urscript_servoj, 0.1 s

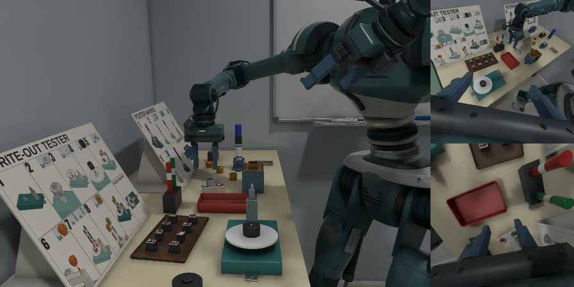R joints 60 68 -76 115 -105 82 -5, 389 -307 119, 0 0 -100, 78 -62 0, 47. L joints 32 54 -4 141 -79 81 -10, 322 133 370, 24 -76 -61, -97 -25 -6, 110. Torso joints 458. Base. Camera 804 661 402, -41 -89 -20, -90 43 -3
servoj([1.0539, 1.1864, -1.3190, 2.0016, -1.8399, 1.4385, -0.0928]) # right
rq_move(145) # right
servoj([0.5621, 0.9493, -0.0759, 2.4678, -1.3737, 1.4095, -0.1718]) # left
rq_move(0) # left
set_torso([0.458])
set_base([0.000, 0.000, 0.0000])

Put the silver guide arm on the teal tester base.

servoj([0.9835, 1.3169, -1.3428, 2.0136, -1.8515, 1.3230, -0.3262]) # right
servoj([0.5630, 0.9495, -0.0765, 2.4681, -1.3742, 1.4099, -0.1711]) # left
set_base([0.000, 0.000, 0.0002])
